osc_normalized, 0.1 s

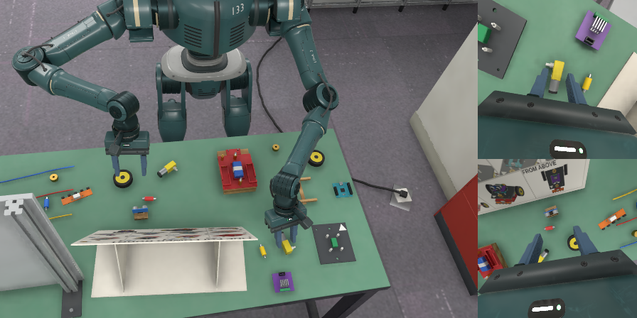R 445 -274 156, 32 -3 -95, -10 -100 0, 61. L 659 148 33, 38 9 -92, 21 -98 -1, 36. Base. Camera 1108 -184 1194, -53 17 -83, 17 98 9

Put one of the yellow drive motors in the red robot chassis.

[0.000, 0.000, 0.000, 0.000, 0.000, 0.000, -0.11, 0.003, 0.000, -0.009, -0.004, -0.003, 0.000, 0.35, 0.000, 0.000, 0.000]
